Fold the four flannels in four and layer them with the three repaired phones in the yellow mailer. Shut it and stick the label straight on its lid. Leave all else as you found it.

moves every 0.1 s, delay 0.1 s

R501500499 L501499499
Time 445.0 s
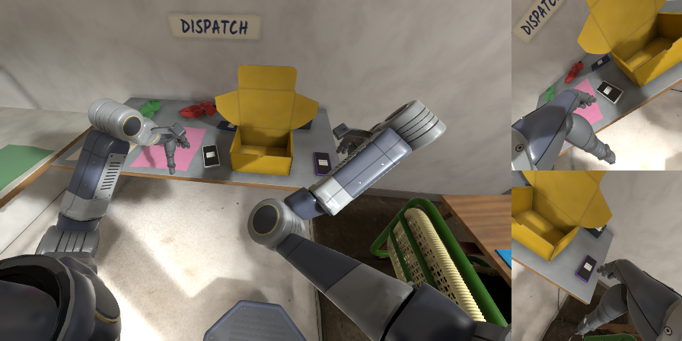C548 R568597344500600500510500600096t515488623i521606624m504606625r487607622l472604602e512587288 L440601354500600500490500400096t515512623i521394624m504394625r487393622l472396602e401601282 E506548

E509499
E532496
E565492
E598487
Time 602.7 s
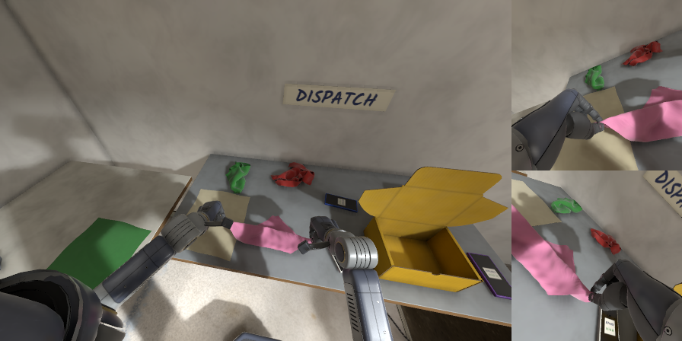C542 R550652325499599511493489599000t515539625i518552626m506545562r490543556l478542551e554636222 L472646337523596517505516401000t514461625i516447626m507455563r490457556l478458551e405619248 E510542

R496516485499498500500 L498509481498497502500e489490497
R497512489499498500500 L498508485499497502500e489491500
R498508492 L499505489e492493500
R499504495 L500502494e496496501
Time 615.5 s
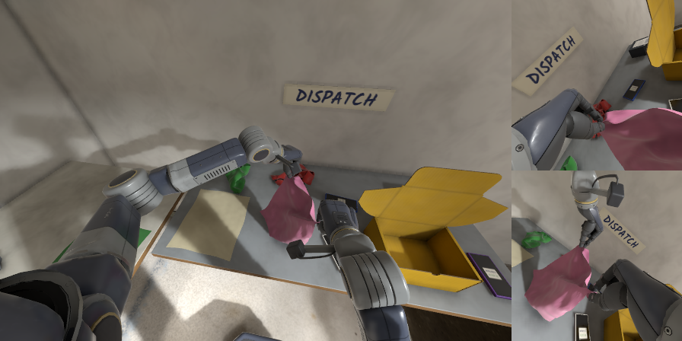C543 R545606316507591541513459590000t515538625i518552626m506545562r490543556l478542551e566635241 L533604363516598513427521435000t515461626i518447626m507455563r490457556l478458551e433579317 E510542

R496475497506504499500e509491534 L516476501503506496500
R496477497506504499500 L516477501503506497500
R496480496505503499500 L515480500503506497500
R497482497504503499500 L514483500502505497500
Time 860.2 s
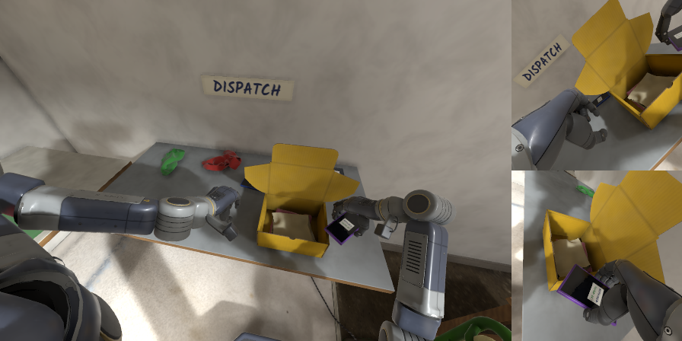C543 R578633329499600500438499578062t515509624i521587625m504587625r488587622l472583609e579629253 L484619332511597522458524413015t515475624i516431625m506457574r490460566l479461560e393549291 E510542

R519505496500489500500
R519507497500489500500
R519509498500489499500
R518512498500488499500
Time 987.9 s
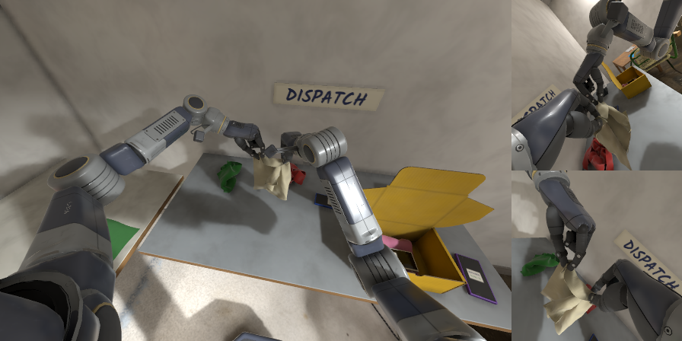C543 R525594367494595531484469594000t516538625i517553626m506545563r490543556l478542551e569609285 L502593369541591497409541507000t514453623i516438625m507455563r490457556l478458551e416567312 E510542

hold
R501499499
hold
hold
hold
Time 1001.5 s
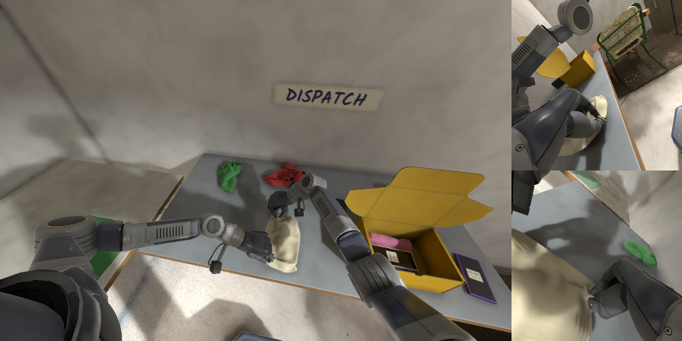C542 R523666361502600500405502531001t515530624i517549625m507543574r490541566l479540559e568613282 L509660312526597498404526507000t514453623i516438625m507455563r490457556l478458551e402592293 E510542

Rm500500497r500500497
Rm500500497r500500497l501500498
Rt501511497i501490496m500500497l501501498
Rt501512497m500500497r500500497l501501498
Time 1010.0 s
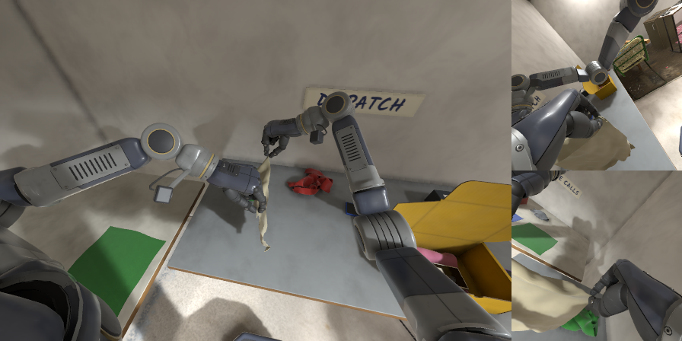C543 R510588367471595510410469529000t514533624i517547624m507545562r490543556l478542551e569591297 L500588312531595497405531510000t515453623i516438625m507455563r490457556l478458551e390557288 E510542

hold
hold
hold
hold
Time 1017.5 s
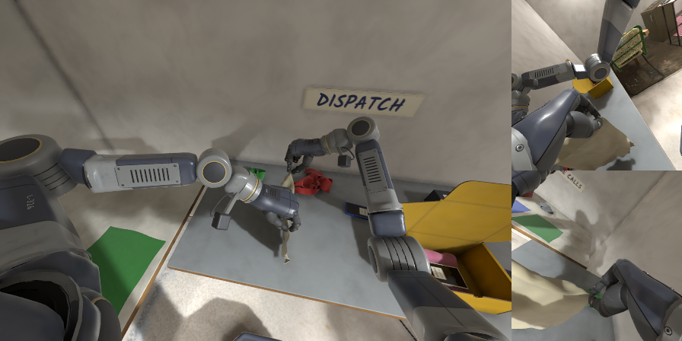C543 R529602363471595510410470531000t514533624i517547624m507545562r490543556l478542551e577601289 L519602309524597498403524510000t515453623i516438625m507455563r490457556l478458551e406552304 E510542

R480486502502501503500 L481487503e485504487
R481488502502501503500 L480489503e485504486
R480492502501500503500 L480491502
R480494503501501503500 L480494502
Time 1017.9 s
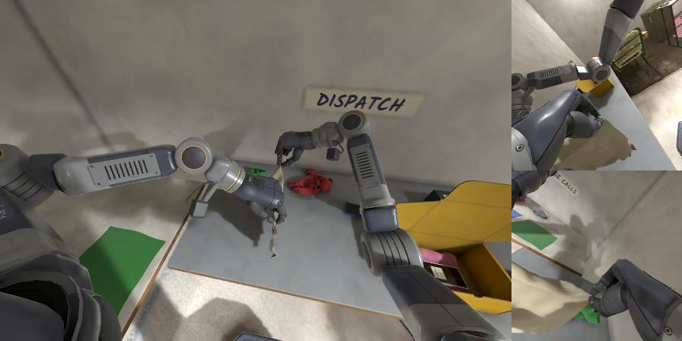C543 R519595365467594512412465532000t514533624i517547624m507545562r490543556l478542551e572599292 L509595311524597498404524510000t515453623i516438625m507455563r490457556l478458551e397553296 E510542

R480497502501501503500 L480497503
R480499502501501502500 L480499503500500501500
R479500502501501502500 L479499503500500502500e490503487
R479500503501502502500 L479500503500500502500e491501487
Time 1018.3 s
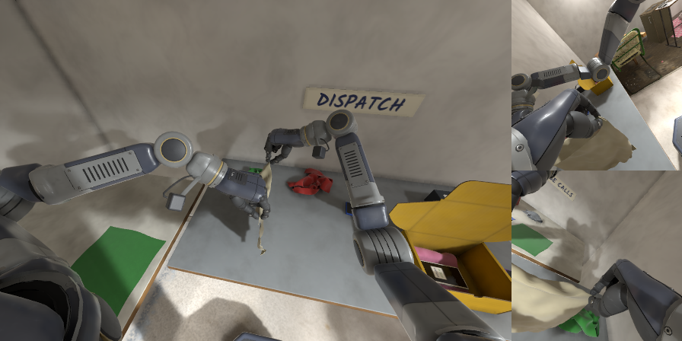C543 R511594366464592513413461532000t514533624i517547624m507545562r490543556l478542551e569599292 L501594312524597498403524510000t515453623i516438625m507455563r490457556l478458551e392556291 E510542

R479500503501502502500 L479500503500500502500e491503487
R479500502501502502500 L479500503e492503487
R479500502501501502500 L478500503500500502500
R478500502501501503500 L478500503
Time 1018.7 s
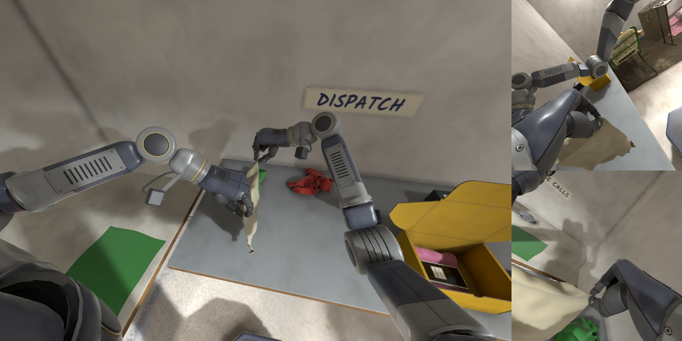C543 R501594368462591515416459534000t514533624i517547624m507545562r490543556l478542551e565600293 L491595314522598498403522510000t515453623i516438625m507455563r490457556l478458551e388557284 E510542

R479500503502502503500e492498503 L479500503500500502500
R480501503 L480500502
R482500502501501502500 L482501502
R483500501501501502500 L484501502500500501500
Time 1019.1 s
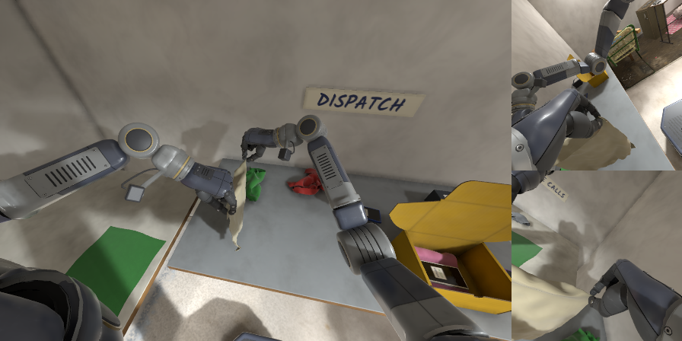C543 R491595370459590517417456535000t514533624i517547624m507545562r490543556l478542551e561599294 L481595316519598498402519510000t515453623i516438625m507455563r490457556l478458551e385559278 E510542

R486501501 L485500502500500502500e497498493
R488501501501501501500 L487500501e497496493
R491500501 L491501501e498501496
R493499500500501501500 L494500500e499503498
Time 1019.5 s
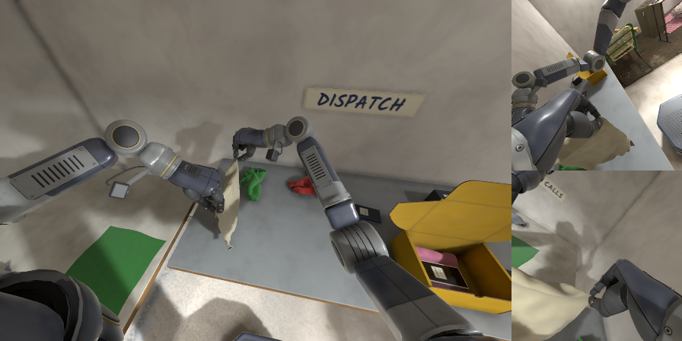C543 R484595372457589519419453536000t514533624i517547624m507545562r490543556l478542551e557598294 L474595317518598498402518510000t515453623i516438625m507455563r490457556l478458551e383560273 E510542

L497500499
L500500498501500501500
hold
hold
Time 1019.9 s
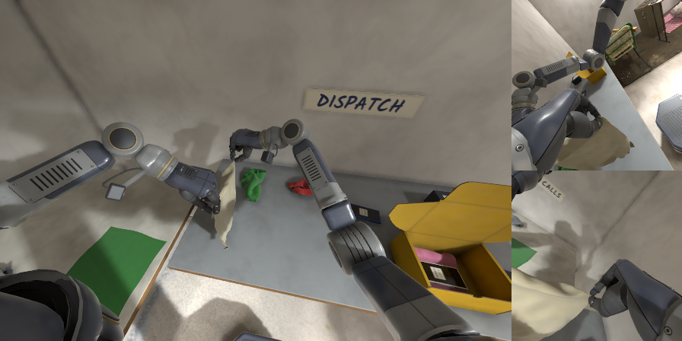C543 R482597372457588519419453536000t514533624i517547624m507545562r490543556l478542551e556599294 L472597317517598498402517510000t515453623i516438625m507455563r490457556l478458551e382561273 E510542

L501499499
hold
R502499498
hold
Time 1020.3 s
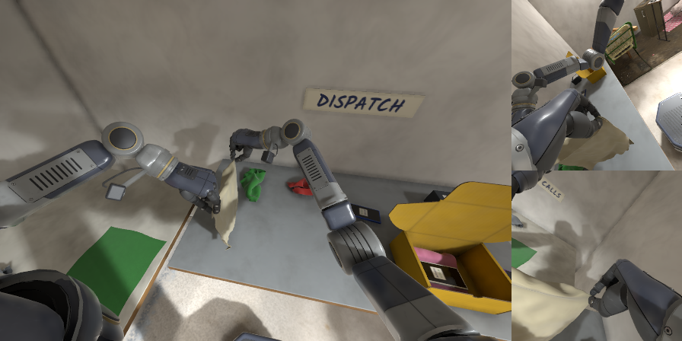C543 R482597372457588519419453536000t514533624i517547624m507545562r490543556l478542551e556599294 L472596317517599499402517510000t515453623i516438625m507455563r490457556l478458551e382561273 E510542

R502499498
hold
hold
hold
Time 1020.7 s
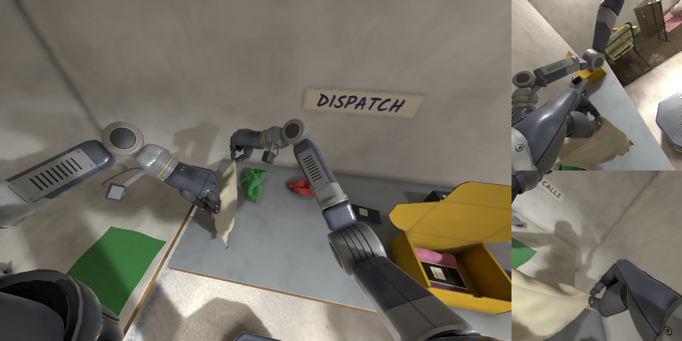C543 R483596372457588519419453536000t514533624i517547624m507545562r490543556l478542551e557599294 L472596317517599499402517510000t515453623i516438625m507455563r490457556l478458551e382561273 E510542

hold
hold
hold
hold
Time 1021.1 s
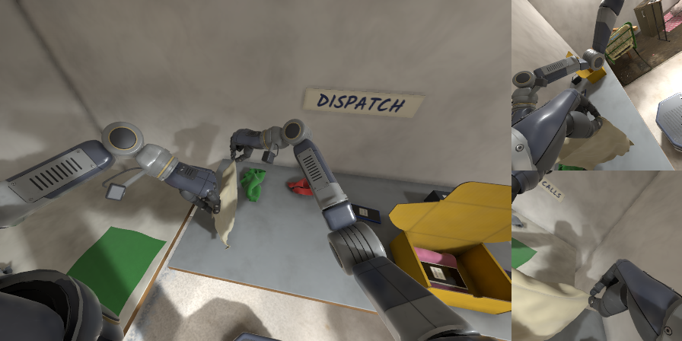C543 R483596372457588519419453536000t514533624i517547624m507545562r490543556l478542551e557599294 L472596317517599498402517510000t515453623i516438625m507455563r490457556l478458551e382561273 E510542

hold
hold
hold
hold
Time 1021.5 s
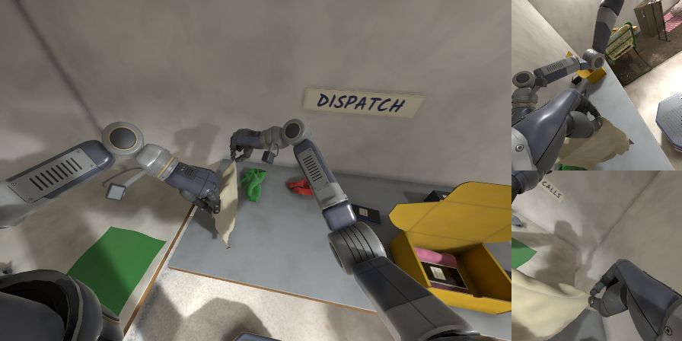C543 R483596372457588519419453536000t514533624i517547624m507545562r490543556l478542551e557599294 L472596317517599498402517510000t515453623i516438625m507455563r490457556l478458551e382561273 E510542

hold
hold
R503504498 L503504498
R505509498500499499500 L505510498500500499500
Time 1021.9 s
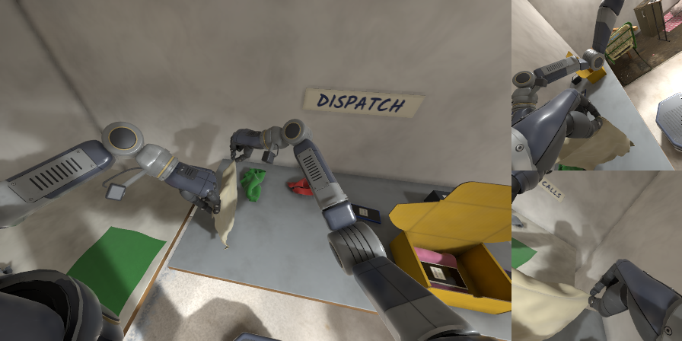C543 R483596372457588519419453536000t514533624i517547624m507545562r490543556l478542551e557599294 L472596317517599498402517510000t515453623i516438625m507455563r490457556l478458551e382561273 E510542

R508514498 L508514497
R511516497499499498500 L511516497500500499500e501507504
R514515496499499498500 L514515496500500499500
R517512496499498498500 L517513496500500499500
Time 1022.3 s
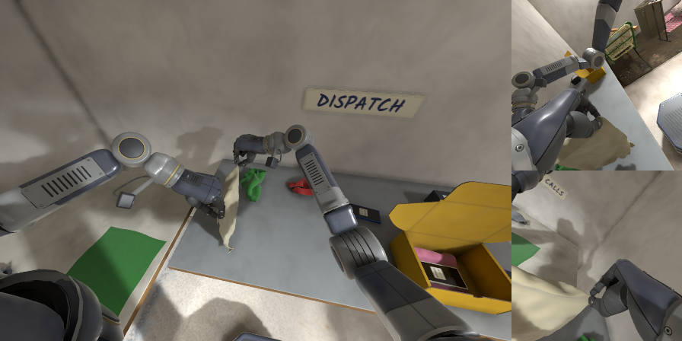C543 R486603371459590518418455536000t514533624i517547624m507545562r490543556l478542551e559602292 L476603316519598498402519510000t515453623i516438625m507455563r490457556l478458551e383564275 E510542

R520509495499498497500 L520510495500500498500
R522507494499498497500 L522508494500500498500
R524507494499498497500 L524506494500500498500e506502514
R525506495499498497500 L524506494e509500517
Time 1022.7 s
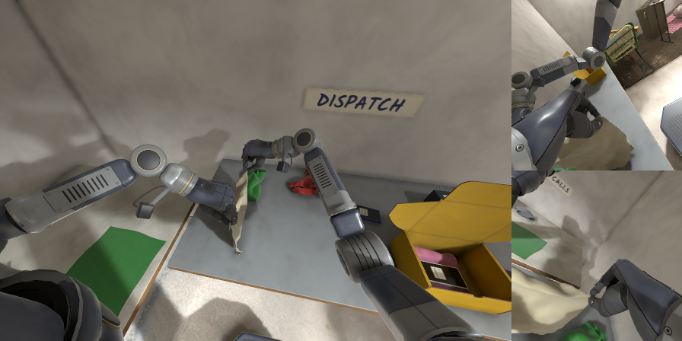C543 R495607369462591515415459534000t514533624i517547624m507545562r490543556l478542551e563604290 L485607315521598498403521510000t515453623i516438625m507455563r490457556l478458551e386567280 E510542

R524506495499498497500 L524506494500500499500e509499517
R523506495499499498500 L524506495
R523506494499499498500 L523506495500500499500
R523505494499498497500 L523506494
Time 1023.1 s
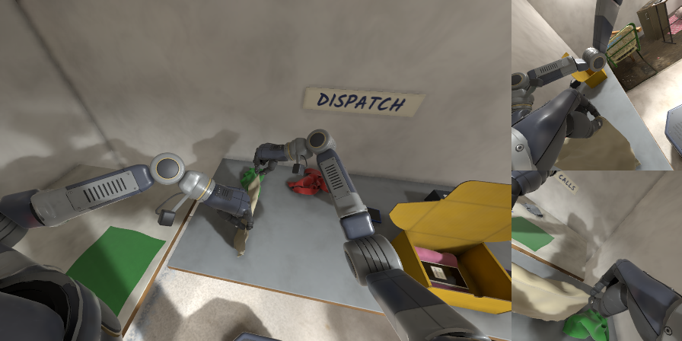C543 R505610368465593513413463532000t514533624i517547624m507545562r490543556l478542551e567605289 L495610313522597497403523510000t515453623i516438625m507455563r490457556l478458551e390566288 E510542

R522505495 L522506494
R521505496499499498500 L520505495501500499500e511498515
R517504496499499498500 L516504496
R511502497 L512502497
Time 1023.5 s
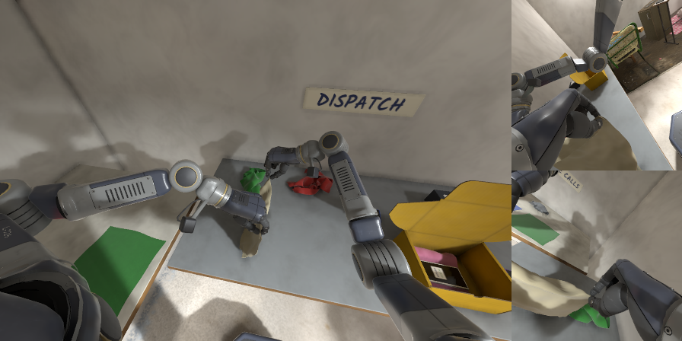C543 R514612366468594511411466531000t514533624i517547624m507545562r490543556l478542551e570606288 L503612312523597498403524510000t515453623i516438625m507455563r490457556l478458551e394566293 E510542

R505501497 L506500498
R502499498
L500500498
hold
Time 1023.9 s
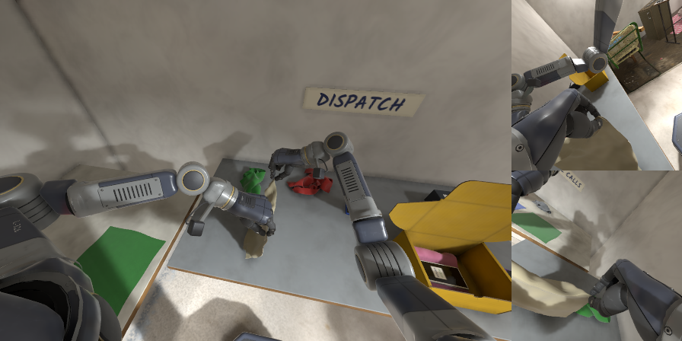C543 R517613365469594511411467531000t514533624i517547624m507545562r490543556l478542551e571606287 L506613311524597498403524511000t515453623i516438625m507455563r490457556l478458551e396565295 E510542

hold
hold
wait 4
R504501498500500499500 L504500498
R507502498 L507502498
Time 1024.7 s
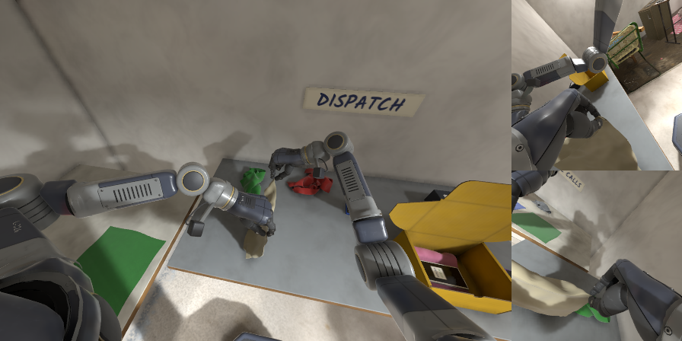C543 R517613365469594511411467531000t514533624i517547624m507545562r490543556l478542551e572606287 L507613311524597498403524511000t515453623i516438625m507455563r490457556l478458551e396566296 E510542

R511504497 L511504497
R514505496499499499500 L514505497
R516506496499499498500 L517506496e514496514
R518507496 L518508496
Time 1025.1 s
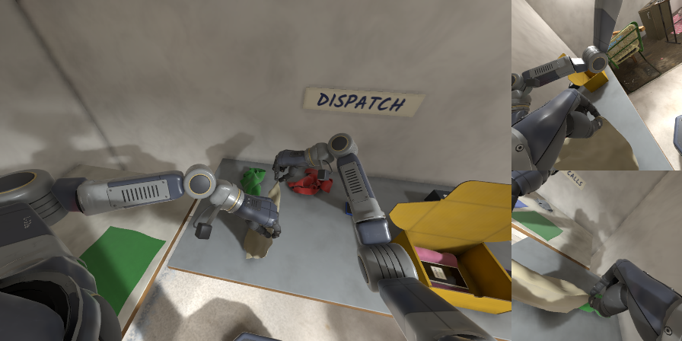C543 R522615365471595510410469530000t514533624i517547624m507545562r490543556l478542551e574607286 L512615310524597498403524511000t515453623i516438625m507455563r490457556l478458551e401565301 E510542

R518509495499500498500 L518509495
R518509495 L518509495500499501500
R518509495500499498500 L518509495
R518509495500499498500 L518509496
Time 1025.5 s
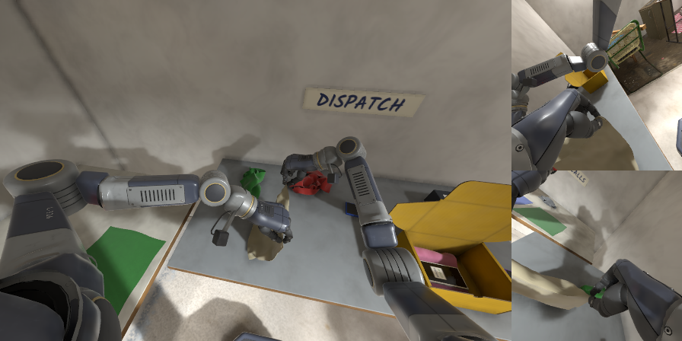C543 R529619363473596509409471531000t514533624i517547624m507545562r490543556l478542551e576608284 L519619309523597498403523510000t515453623i516438625m507455563r490457556l478458551e406564305 E510542

R518509496499500498500 L518509496e521499513
R517510496499500498500 L518510495e522496513
R517510496499499498500e508499497 L517510496e520499512
R516510496499499498500e508497496 L517510496500500501500e520502510
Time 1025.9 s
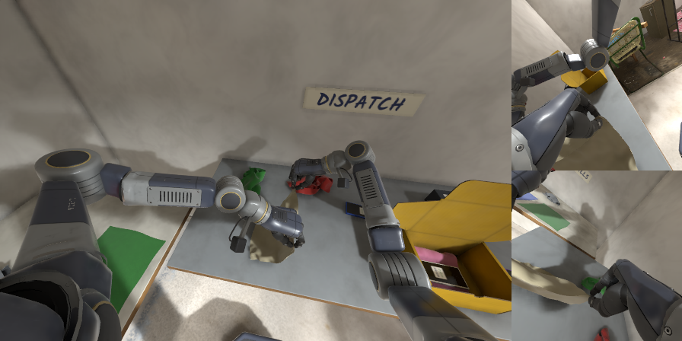C543 R538623362476597508408475530000t514533624i517547624m507545562r490543556l478542551e579608282 L527623307522597498403523510000t515453623i516438625m507455563r490457556l478458551e417561312 E510542

R516510496500500498500 L517511495e521503510
R516512495499500498500 L516512495e521502509
R516512496499500498500e503500500 L516511496501500500500e520503508
R515512496500500498500e504499497 L516512496e520505507
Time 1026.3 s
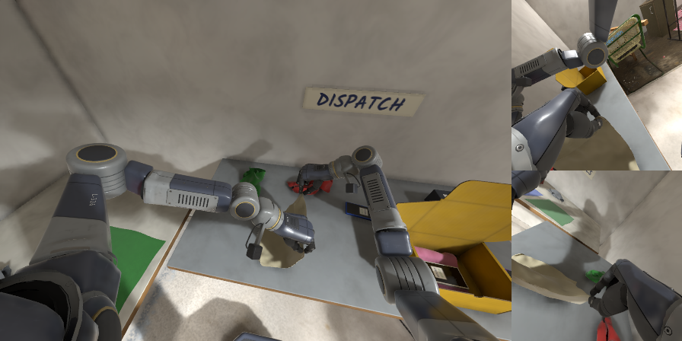C543 R545628360479597506407478530000t514533624i517547624m507545562r490543556l478542551e582609280 L535629306521598497403522510000t515453623i516438625m507455563r490457556l478458551e426562317 E510542

R515512496500500497500 L516512495e520506506
R515512496 L515513496e519507505
R513511496499500498500 L513511496500500500500e517507504
R511510497 L511510497e515504504
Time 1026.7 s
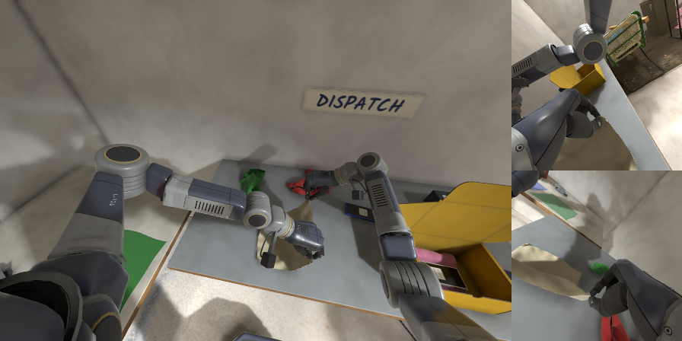C543 R552636359481598506407480530000t514533624i517547624m507545562r490543556l478542551e583611278 L542636305521598498403521510000t515453623i516438625m507455563r490457556l478458551e434566319 E510542

R509507498500500499500 L508508498e512505502
R506504498500500499500 L506504498
R502502498 L503502497
hold
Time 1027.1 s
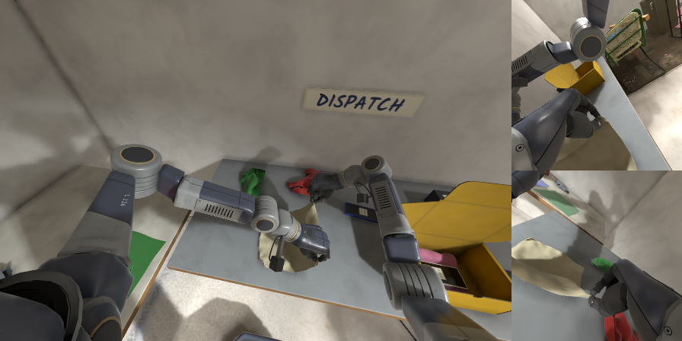C543 R555638359483598506406482530000t514533624i517547624m507545562r490543556l478542551e584611277 L545639304521598498403521510000t515453623i516438625m507455563r490457556l478458551e437567320 E510542

hold
L499499499
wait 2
R498499499
hold
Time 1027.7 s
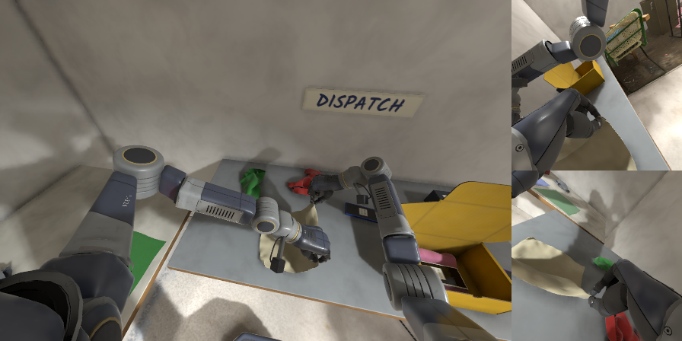C543 R555639359483598505406482530000t514533624i517547624m507545562r490543556l478542551e584611277 L545639304521598498403521510000t515453623i516438625m507455563r490457556l478458551e437567320 E510542

R498499499
hold
hold
hold
R497501500 L497501499500500501500
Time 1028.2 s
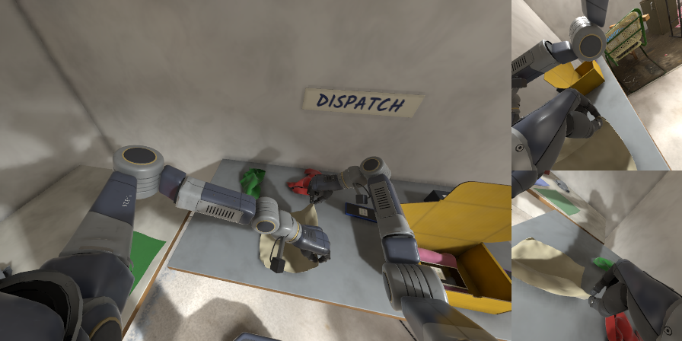C543 R555639359483598505406482530000t514533624i517547624m507545562r490543556l478542551e584611277 L545639304521598498403521510000t515453623i516438625m507455563r490457556l478458551e437567320 E510542

R494503500 L495503500
R490504501500499499500 L492505501500501501500
R488506502 L489506502500501501500
R486507503500498499500 L487507502501501502500
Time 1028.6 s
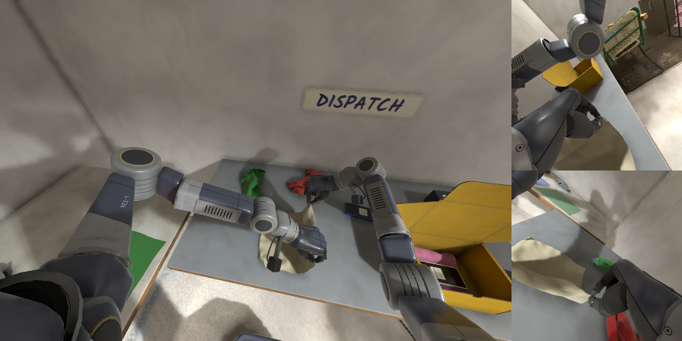C543 R552641359484599505406483529000t514533624i517547624m507545562r490543556l478542551e583611278 L543641305520598497403520511000t515453623i516438625m507455563r490457556l478458551e436568319 E510542

R483508503 L485508502
R482507503500499499500 L484508502500501502500
R482508502500499498500 L484508502500500503500
R482507502500500498500 L484507502501500503500e491498498
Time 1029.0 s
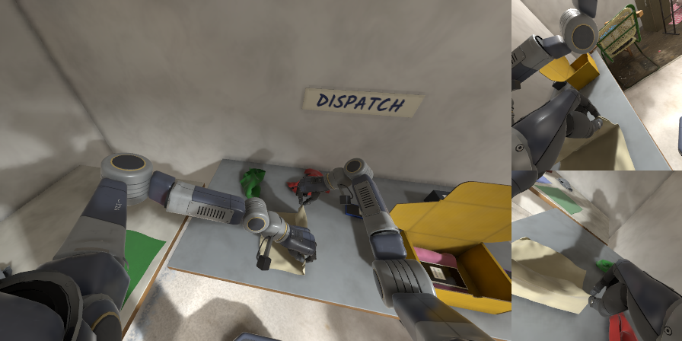C543 R545644361485599504405484527000t514533624i517547624m507545562r490543556l478542551e580611280 L536644307517599498402517512000t515453623i516438625m507455563r490457556l478458551e431570318 E510542

R482507502499500498500 L484507502501500503500
R482507502499500498500 L484507502500500503500
R482507502500500498500 L484507501500500503500
R482508502500500498500 L484509501501500503500
